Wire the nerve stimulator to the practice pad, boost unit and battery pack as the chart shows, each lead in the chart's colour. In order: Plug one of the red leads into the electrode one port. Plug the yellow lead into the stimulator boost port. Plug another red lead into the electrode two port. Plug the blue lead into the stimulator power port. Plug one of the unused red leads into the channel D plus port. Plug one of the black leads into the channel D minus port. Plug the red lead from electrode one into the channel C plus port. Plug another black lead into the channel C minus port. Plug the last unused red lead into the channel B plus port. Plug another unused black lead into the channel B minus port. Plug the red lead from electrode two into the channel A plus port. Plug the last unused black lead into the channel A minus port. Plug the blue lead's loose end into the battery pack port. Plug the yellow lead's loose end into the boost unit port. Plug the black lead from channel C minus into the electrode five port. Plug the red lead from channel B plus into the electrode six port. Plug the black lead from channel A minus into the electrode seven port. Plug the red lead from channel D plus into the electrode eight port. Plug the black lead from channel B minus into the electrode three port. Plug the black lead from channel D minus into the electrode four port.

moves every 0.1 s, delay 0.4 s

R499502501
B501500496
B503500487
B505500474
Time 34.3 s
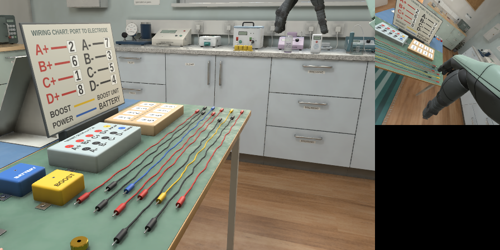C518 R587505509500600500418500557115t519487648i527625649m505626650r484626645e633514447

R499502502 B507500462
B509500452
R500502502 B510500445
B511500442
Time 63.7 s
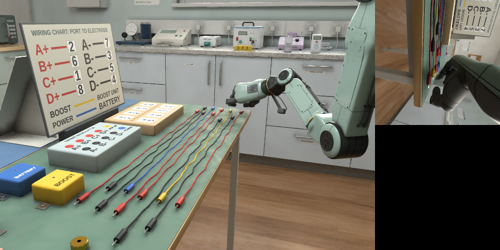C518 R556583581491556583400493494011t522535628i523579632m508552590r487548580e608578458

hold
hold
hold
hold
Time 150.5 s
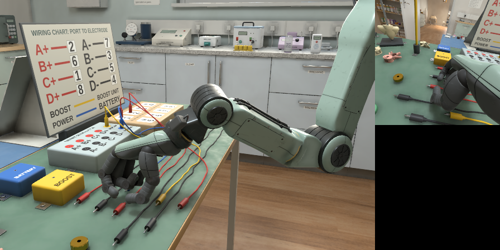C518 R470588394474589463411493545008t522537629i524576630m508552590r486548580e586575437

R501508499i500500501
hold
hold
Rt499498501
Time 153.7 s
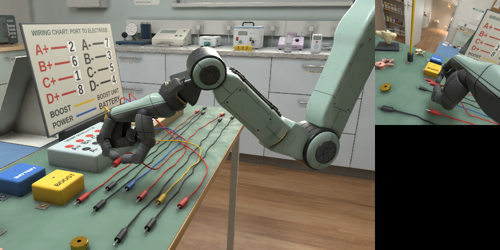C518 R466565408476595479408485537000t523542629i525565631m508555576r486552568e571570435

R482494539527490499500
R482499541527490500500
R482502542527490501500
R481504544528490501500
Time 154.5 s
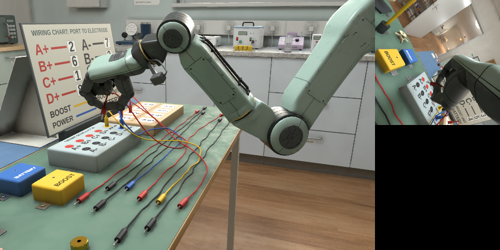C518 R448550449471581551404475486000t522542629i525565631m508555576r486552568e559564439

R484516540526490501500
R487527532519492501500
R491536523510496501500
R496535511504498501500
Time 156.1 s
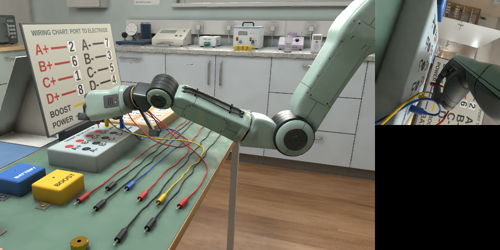C518 R434567481456540580411492455000t522541629i525565632m508555576r486552567e568569449

R500505499497500501500
hold
R500504499
R500504499
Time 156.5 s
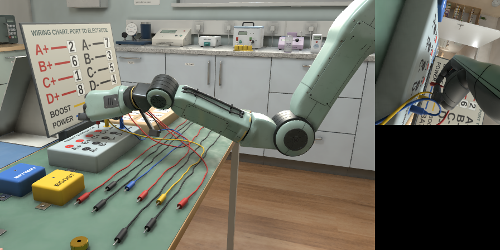C518 R434568481456542579411491455000t522541629i525565632m508555576r486552567e568569449

R500505500
R499505500
R500505500
hold
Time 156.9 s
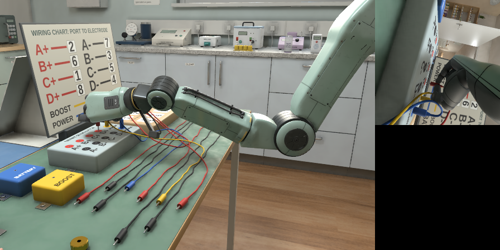C518 R434569480456542579411491455000t522541629i525565632m508555576r486552567e568569449

R500503500t501507497i502492496r500500501
Rt501508496i502491495
Rt501509495i502490494
Rt501510495i501489494
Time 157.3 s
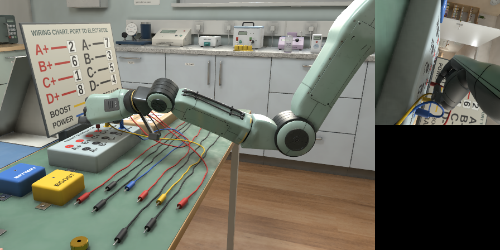C518 R434570480455542579411490455000t522542629i525565632m508555576r486552567e569570449

Rt502511494i502488493
Rt502512494
hold
Rt502514493i503486491
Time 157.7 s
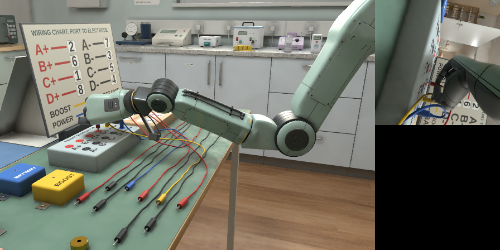C518 R434571481455542579411491455000t522542629i525565632m508555576r486552568e569570449

R500504500t503518490i504482488
R500505500t503519490
R500505500
R500506500
hold
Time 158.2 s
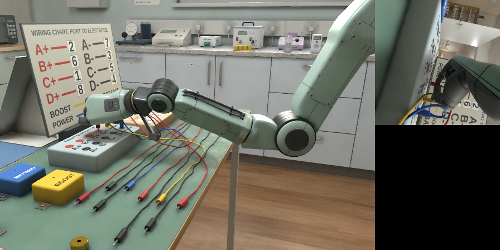C518 R434571481455542579411490455000t522542629i525565632m508555576r486552568e569570449

hold
R500504500
R500505500
R500507500
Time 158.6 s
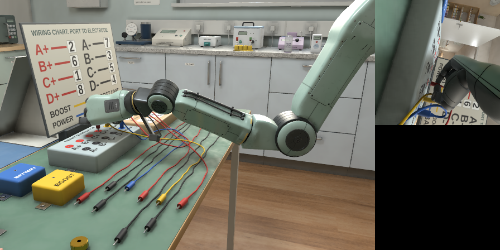C518 R434572481455542579411490455000t522542629i525565632m508555576r486552568e569570449

R500510500
R500513500
R501515500
R501516500
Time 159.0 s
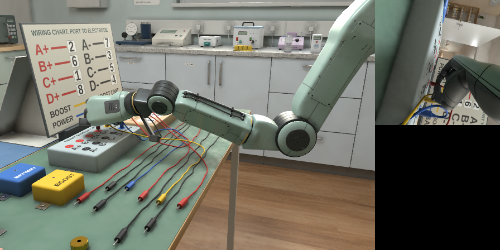C518 R434572481455542579411490455000t522542629i525565632m508555576r486552568e569570449

R501517501
R501514501
hold
hold
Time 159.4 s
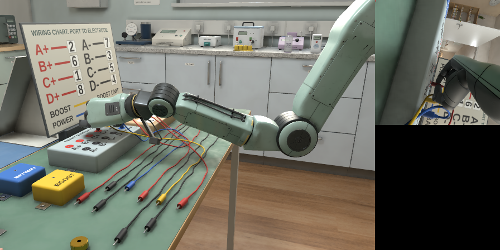C518 R434574480455542579411490455000t519543629i525566632m508555576r486552568e570570449

R500506500t505516492i504483489m500499501r500499501
R500500499t504507496i501494494m500498505r500498505
R501498498t503497499i499507497m500501508r500499507
R502497497t503493500i499511498m500499511r500497509
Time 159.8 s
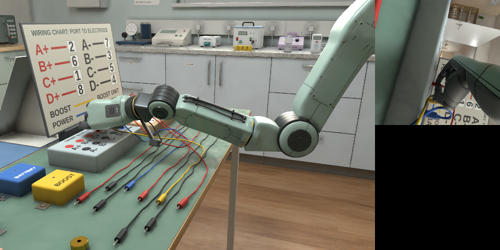C518 R434574481455541579411489455000t519543628i524566632m508555576r486552568e570570449

R504496492t502492501i499511500r500498507
R505494489i499506501
R506487486t500498500m500500502r500500502
R507479481498501500500
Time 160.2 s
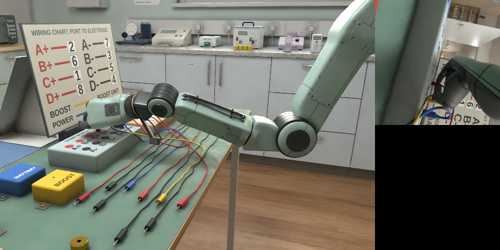C518 R435573480455542579411491455003t522540628i524572630m508554584r487550575e570570449

R509475471492504500500i500499500
R510473462485508501500
R510477460479511501500
R509482461474513501500
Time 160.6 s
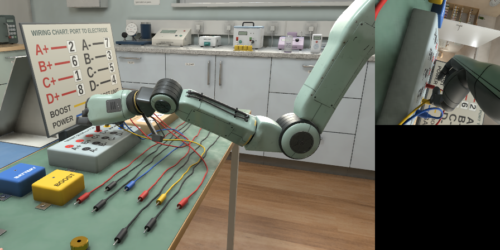C518 R438566472456544578411489456011t522535628i523578631m508552589r487548580e571570446

R509487462473514502500
R509490461473514502500
R509493460473513501500
R509496461472513501500
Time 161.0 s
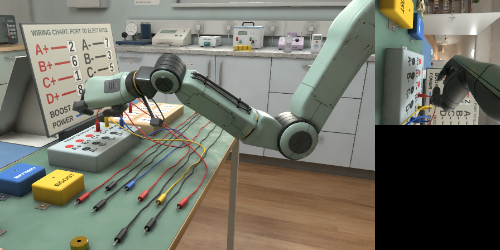C518 R443558457466565568406478474010t522535628i523577630m508552589r487548580e565567440

R510498462472513501500
R510501462473513501500
R510504465473513501500
R510508466473513501500
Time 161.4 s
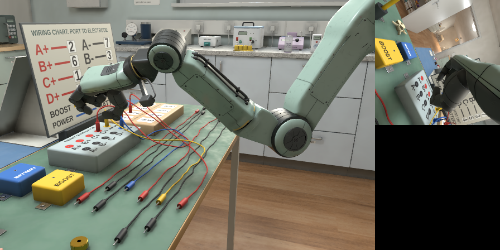C518 R448555439475587542404471504010t522535628i523577630m508552589r487548580e559564435

R510515465473513502500
R511522463473513502500
R511530464474512501500
R511537466476511501500
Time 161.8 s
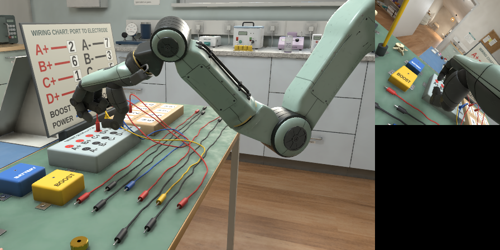C518 R453557422478597508409477534010t522535628i523577630m508552589r487548580e559563431

R509542470481509501500
R508544475486506501500
R505537485492503501500
R502528494
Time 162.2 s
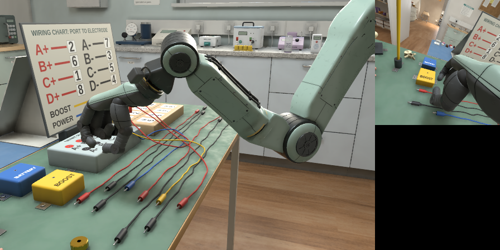C518 R457569404475593475418493557010t522535628i523577630m508552589r487548580e567567431

R500516499500500500500
hold
hold
hold
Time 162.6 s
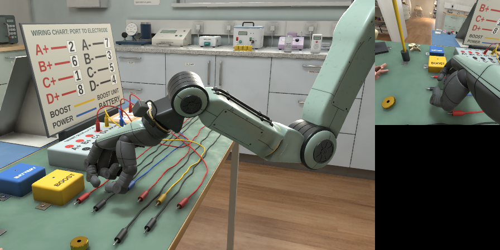C518 R460584397472589464421500562010t522535628i523577630m508552589r487548580e575571432

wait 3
R500507499
R500512499
R501514500
R501513500
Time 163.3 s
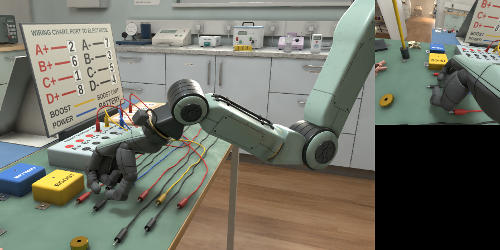C518 R460586397472589464421500562010t522535628i523577630m508552589r487548580e575571433

R500511500
R500508500
hold
Rt500501501
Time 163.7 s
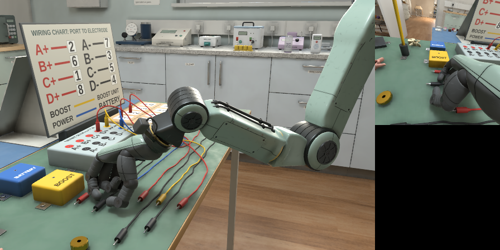C518 R460591397472589464421500562010t522535628i523577630m508552589r487548580e577572433

Rt499501501
hold
Ri500501501
Rt499502501i500498501
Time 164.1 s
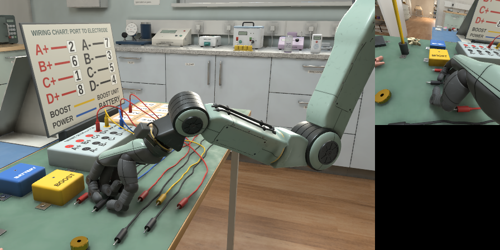C518 R460591397472589464421500562010t523535628i523577630m508552589r487548580e577572433

R499506500t499504500i500495500
hold
Rt499503500i500495500
R500506499i500495500
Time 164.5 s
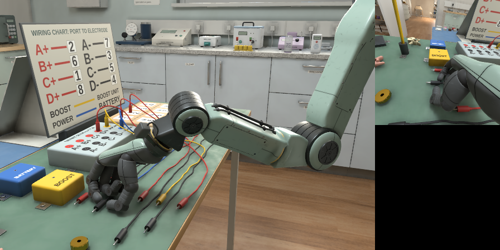C518 R460591397472589464421500562009t523536628i524576631m508552589r487548580e577572433

Rt499502501
Ri500495500
Rt499503501i500496501
Rt499501499i500499499
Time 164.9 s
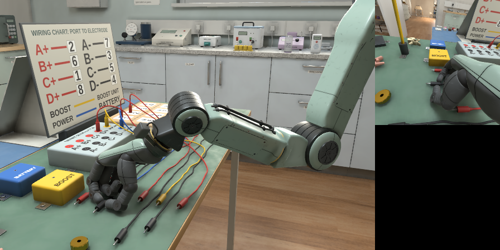C518 R460591397472589464421500562003t523539628i524570630m508552589r487548580e577572433

Rt500505498i501496497m500500497r500500497
Rt500508496i501493495m500499496r500500496
Rt500508497i501492496
Rt500509497i501492497m500500496r500500497
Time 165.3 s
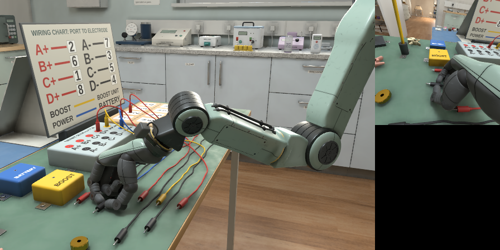C518 R460591397472589464421500562001t523540629i525567631m508552589r487548580e577572433

Rm500500496r500500497
Rt500510497m500500496r500500497
Ri502492496m500500496r500501497
R499506500m500500496r500501497
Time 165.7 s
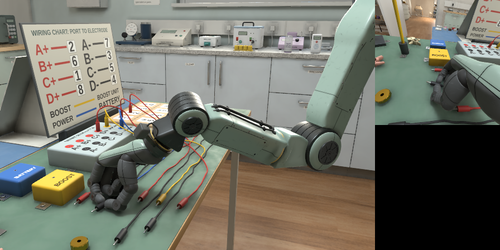C518 R460592397472589464421500562000t523541627i525566629m508552584r487548575e577572433

hold
Rt500510496i501491496m500501497r500501497
hold
R500503500
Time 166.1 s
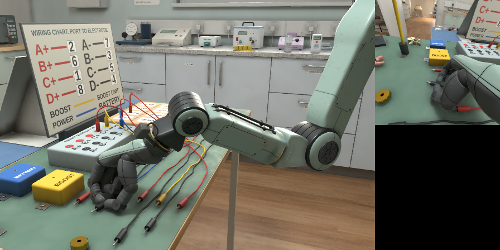C518 R460592397472589464421500562000t524541628i526566630m508552579r487549571e577572433

R501492502m500501499r500502498
R502478506501500500500
R502461512503499500500
R501453519506497500500t500509496i501492496
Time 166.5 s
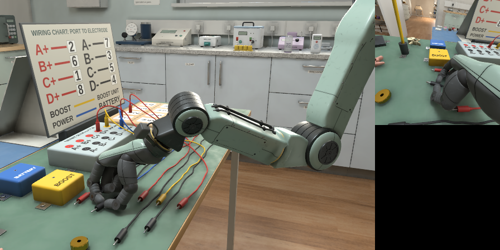C518 R460591397473589464421501562000t524542628i525566630m508553577r486550568e577572433

R497450525513494499500t500510495i501491495
R494450530519491498500
R493454534523489498500
R492460537526488498500
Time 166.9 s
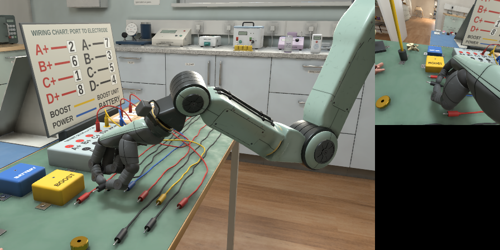C518 R461577402472590468420497560000t523542628i525566631m508554576r486552567e573570433

R493471535527487497500
R493481533527487497500
R494490532526487498500
R494495533526488498500
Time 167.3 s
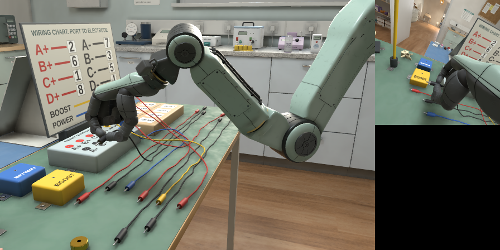C518 R458557418477597495412482543000t523542628i525566631m508554576r486552567e561565432

R494500536526488498500
R493503538526487499500
R493504539526487499500
R494505540527487498500
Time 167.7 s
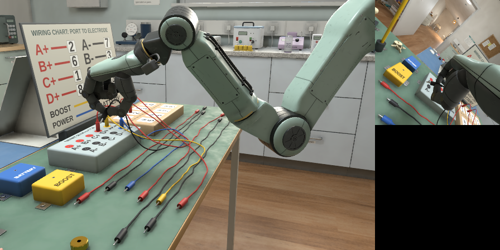C518 R455550434478593529405473516000t523542628i525566631m508554576r486552567e558563434

R494506541527487498500
R494508541526487499500
R495510540526487499500
R496516536524488499500
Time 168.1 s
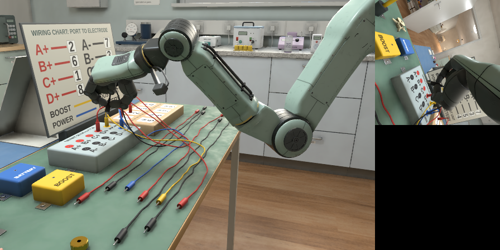C518 R451550453472576559404475486000t523542628i525566631m508554576r486552567e563566439

R497527528517492499500
R497535520510495500500
R498533510
R500526502
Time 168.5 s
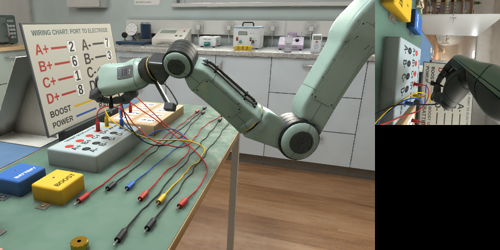C518 R448554471460550577409488460000t523542628i525566631m508554576r486552567e571571445

R501514499500500500500t501508496i502493496
R500505499t500506497i501494497
Rt500505498i501495498
hold
